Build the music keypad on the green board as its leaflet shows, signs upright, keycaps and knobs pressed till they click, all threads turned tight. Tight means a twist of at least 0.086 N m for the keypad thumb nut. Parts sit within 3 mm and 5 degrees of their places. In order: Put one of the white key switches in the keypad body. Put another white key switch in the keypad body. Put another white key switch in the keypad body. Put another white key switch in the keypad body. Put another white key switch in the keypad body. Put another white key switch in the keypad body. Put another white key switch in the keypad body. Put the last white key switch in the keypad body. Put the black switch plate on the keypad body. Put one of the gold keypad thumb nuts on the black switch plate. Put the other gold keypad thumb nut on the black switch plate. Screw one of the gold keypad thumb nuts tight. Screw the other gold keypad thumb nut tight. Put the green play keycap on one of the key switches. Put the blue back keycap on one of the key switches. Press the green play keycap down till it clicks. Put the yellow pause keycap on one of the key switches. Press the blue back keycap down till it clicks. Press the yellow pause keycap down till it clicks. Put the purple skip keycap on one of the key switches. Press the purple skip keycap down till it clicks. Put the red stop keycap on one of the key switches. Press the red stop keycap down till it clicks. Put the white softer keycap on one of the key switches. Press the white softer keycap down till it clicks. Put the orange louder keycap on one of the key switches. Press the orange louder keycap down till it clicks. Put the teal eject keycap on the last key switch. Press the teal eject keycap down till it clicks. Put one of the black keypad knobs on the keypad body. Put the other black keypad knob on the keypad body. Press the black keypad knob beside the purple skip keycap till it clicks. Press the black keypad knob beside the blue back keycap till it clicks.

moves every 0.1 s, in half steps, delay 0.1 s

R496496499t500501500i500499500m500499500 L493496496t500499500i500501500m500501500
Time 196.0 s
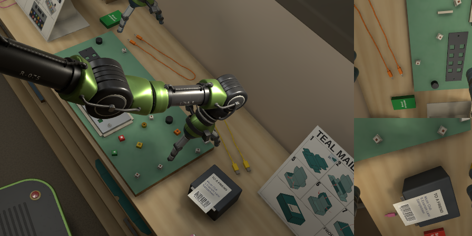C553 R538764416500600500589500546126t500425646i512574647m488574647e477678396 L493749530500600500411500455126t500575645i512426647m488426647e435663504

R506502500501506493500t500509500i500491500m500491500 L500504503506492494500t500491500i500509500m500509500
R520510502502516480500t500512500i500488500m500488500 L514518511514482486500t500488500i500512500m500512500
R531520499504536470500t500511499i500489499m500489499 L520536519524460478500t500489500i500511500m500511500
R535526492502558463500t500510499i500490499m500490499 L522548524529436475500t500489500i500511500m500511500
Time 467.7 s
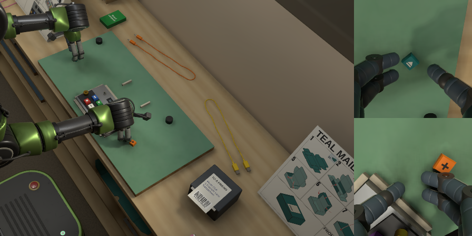C553 R487796450506599509498509400020t500482646i512518646m488518646e413718384 L433792532500600500449500586033t500526646i512476647m488476647e365718482

R499462498m500500501
R499466498m500496499
Rm500495499
Rm500496499
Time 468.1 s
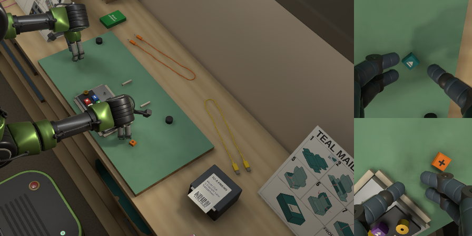C553 R487792450506599509498509400021t500482646i512517646m488521648e411718383 L433792532500600500449500586033t500526646i512476647m488476647e365718482

hold
hold
R482476509497500500500
R459458518491500502500
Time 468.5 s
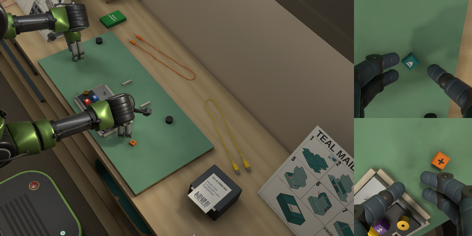C553 R487791450506599509498509400019t500482646i512517646m488518647e411718383 L433792532500600500449500586033t500526646i512476647m488476647e365718482

R425456536485500504500
R396472551480500507500
R376486561476500508500
R375492563476500508500
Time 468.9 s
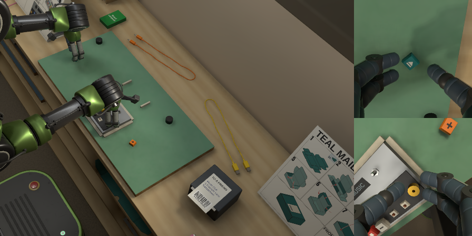C553 R474785456504600500498500400019t500482646i512517646m488518647e410717379 L433792532500600500449500586033t500526646i512476647m488476647e365718482

R395498553480500507500
R423502540486502505500
R454504522
hold
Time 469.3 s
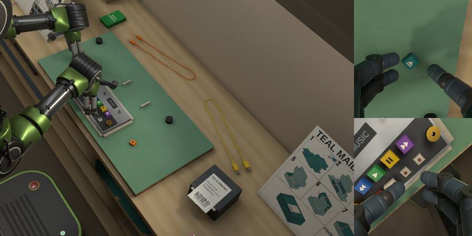C553 R457784465501599488498488401019t500482646i512517646m488518647e415718378 L433792532500600500449500586033t500526646i512476647m488476647e365718482

hold
hold
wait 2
R499504498t500493500i500507500m500507500
R499508498
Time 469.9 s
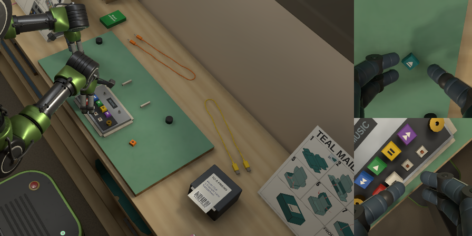C553 R456785465500599488497488401019t500482646i512517646m488518647e416718378 L433792532500600500449500586033t500526646i512476647m488476647e365718482

R498510497
R499510498
R499510498
R499514498
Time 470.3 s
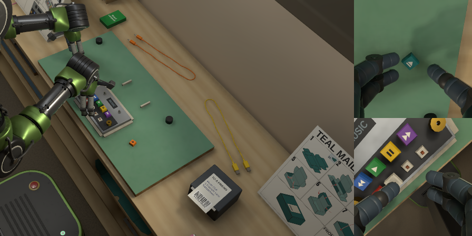C553 R456786465500599488497488401032t500475646i512524646m488525647e416718378 L433792532500600500449500586033t500526646i512476647m488476647e365718482

R499518498
R498520497t500499500
R498520497498500501500
R498516494t500496501
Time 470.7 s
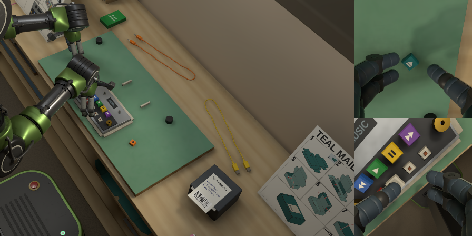C553 R456788466500599489497489401030t500477644i512524646m488525647e416718378 L433792532500600500449500586033t500526646i512476647m488476647e365718482

R498502494t500495502
R498488491t500494503
R498478494t500494503
R501474494t500495502
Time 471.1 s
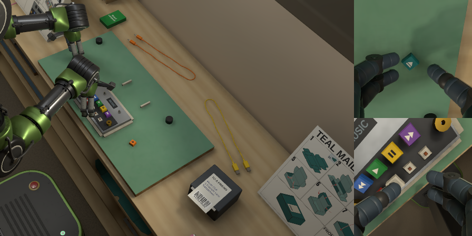C553 R456787465500599488497488401033t500474646i512524646m488525647e416718378 L433792532500600500449500586033t500526646i512476647m488476647e365718482

R514476489500502500500t500499500
R537484480504506499500t500502499
R572496463507512500500
R604508449512516499500
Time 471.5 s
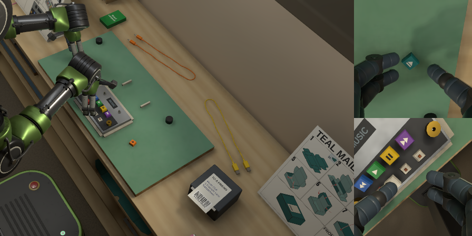C553 R458784464499599489496489401035t500473646i512524646m488525647e415718378 L433792532500600500449500586033t500526646i512476647m488476647e365718482

R623510438513520498500
R626512435513520498500
R605520447512518496500
R577532460508512497500
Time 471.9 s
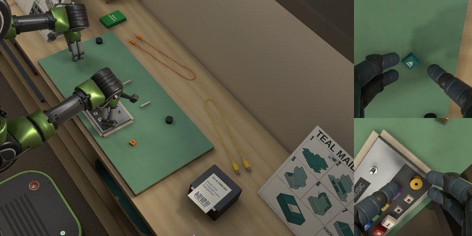C553 R477785455499600496486496401034t500474646i512524646m488525647e413718381 L433792532500600500449500586033t500526646i512476647m488476647e365718482

R545536476
R519532488502504499500
R505520496
hold
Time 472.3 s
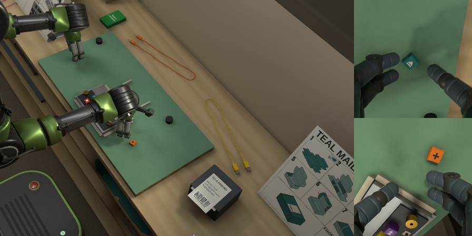C553 R487791450499600500480500402034t500474646i512524646m488525647e415718384 L433792532500600500449500586033t500526646i512476647m488476647e365718482

hold
hold
R508490484500482500500
R518484467500464500500
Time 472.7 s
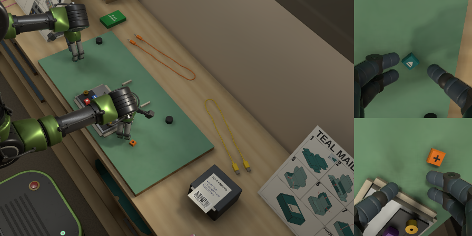C553 R488792450499600500480500402034t500474646i512524646m488525647e415718384 L433792532500600500449500586033t500526646i512476647m488476647e365718482

R528490454502450499500
R528504454502450499500
R520510467502464499500
R510506483500480500500
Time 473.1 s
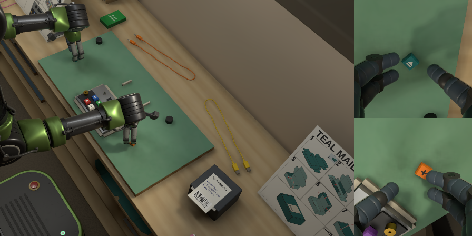C553 R492791443500600501507501400034t500474646i512524646m488525647e418718387 L433792532500600500449500586033t500526646i512476647m488476647e365718482

hold
hold
hold
R499512498499502498500t500504500i500496500m500495500
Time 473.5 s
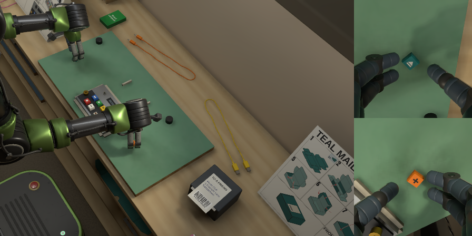C553 R493792442500600500512500401034t500474646i512524646m488525647e418718388 L433792532500600500449500586033t500526646i512476647m488476647e365718482

R499524498t500505500i500495500m500494500
R498530497t500505500m500494500
R498526497t500505500i500495500m500494500
Rt500505500i500495500m500494500
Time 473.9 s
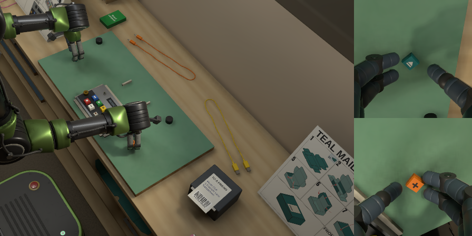C553 R493796441500600500511500401022t500480646i512519646m488518647e419718388 L433792532500600500449500586033t500526646i512476647m488476647e365718482

Rt500505500i500495500m500494500
R497502500t500505500i500495500m500494500
Rt500505500i500495500m500494500
Rt500500499i500495500m500499499
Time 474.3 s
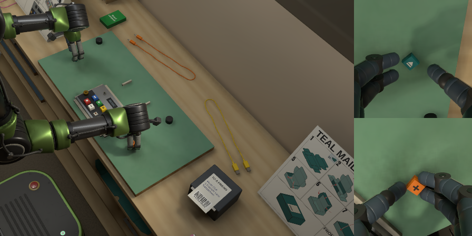C553 R493797441501600500511500401013t500484646i512514647m488515648e419718388 L433792532500600500449500586033t500526646i512476647m488476647e365718482

R497504500t500503498i500499499m500496498
Rt500506497i500497498m500494497
R497502500m500494498
R497496500m500495499
R497488500
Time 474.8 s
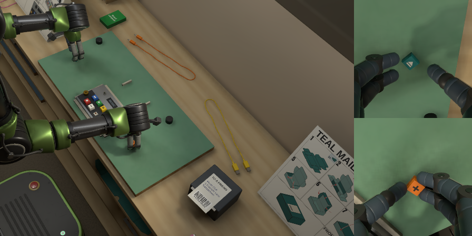C553 R493797441501600500511500401012t500484645i512513646m488514646e419718388 L433792532500600500449500586033t500526646i512476647m488476647e365718482

R497476500
R496462501500502500500
R480454513500504500500
R457452530500510500500
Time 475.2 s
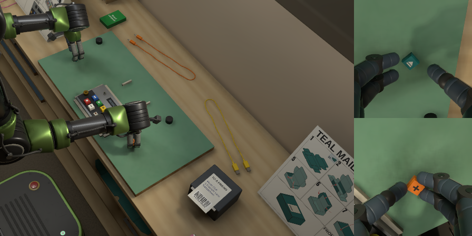C553 R492793442501600500511500401012t500485645i512513646m488514647e417718387 L433792532500600500449500586033t500526646i512476647m488476647e365718482

R422460556498518501500
R390470580500524500500
R372482596500528500500
R367492599503530500500
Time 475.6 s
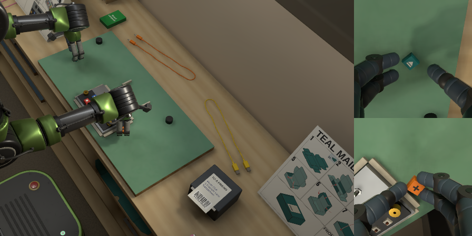C553 R479786452500600499500499400012t500485645i512513646m488514647e412718380 L433792532500600500449500586033t500526646i512476647m488476647e365718482

R388506584503526500500
R416516561503518500500
R451516534503510500500
hold
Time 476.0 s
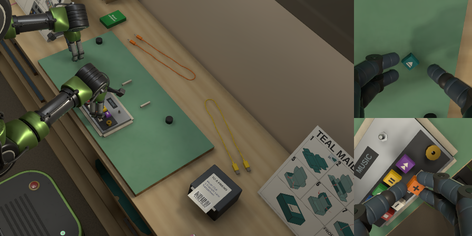C553 R461787465501600499487499401012t500485645i512513646m488514647e414717376 L433792532500600500449500586033t500526646i512476647m488476647e365718482

hold
R497500500
hold
hold
R500500500500504500500
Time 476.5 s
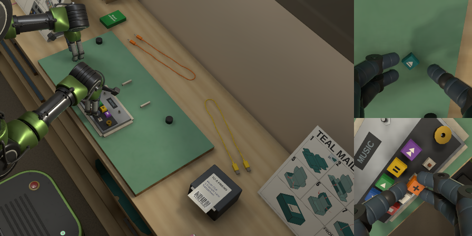C553 R460788466500600500485500401012t500485645i512513646m488514647e414717376 L433792532500600500449500586033t500526646i512476647m488476647e365718482

R500502500498510501500
R500506500497514502500
R500510500
R500510500
